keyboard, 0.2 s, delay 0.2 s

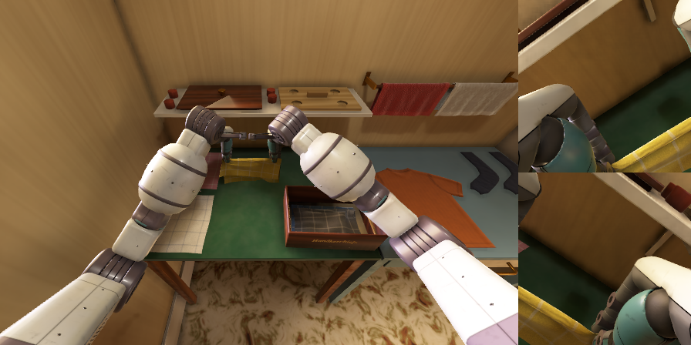R 60 515 592, 1 100 4, 0 -4 100, 0, tips 21 46 154, 31 61 155, 6 60 154. L -123 515 596, 0 100 4, 0 4 -100, 0, tips 20 -42 154, 26 -60 154, 6 -60 153. Base. Head 0 46. Camera 683, 0 72 70, 100 0 0

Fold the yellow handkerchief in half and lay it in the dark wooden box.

R> a5 f11 w7 k1 L> a4 f11 w8
